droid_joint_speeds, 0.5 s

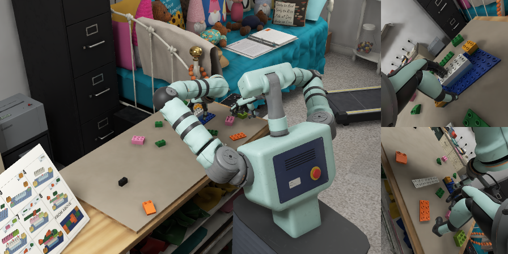R joints 105 64 -41 138 122 -102 88, 400 -59 97, 0 0 -100, 70 72 0, 28, tips 13 12 91, 13 67 91, 5 37 62. L joints 139 50 -95 108 115 -106 142, 559 54 68, 2 1 -100, -92 -38 -3, 51, tips 13 -8 105, 20 -72 105, 5 -71 105. Torso joints 86. Base. Camera -896 1015 1092, 72 -46 -53, -54 -84 -1

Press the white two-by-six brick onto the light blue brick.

[0.00, 0.00, 0.00, -0.02, 0.00, 0.00, -0.02, 0.66, 0.000, 0.000, 0.000, 0.000, 0.000, 0.000, 0.000, 0.000, 0.000, -0.02, -0.01, 0.00, -0.01, -0.03, 0.01, 0.00, 0.38, 0.000, 0.000, 0.000, 0.002, 0.001, 0.001, 0.000, 0.000, 0.000, -0.002, 0.000, 0.000, 0.000]
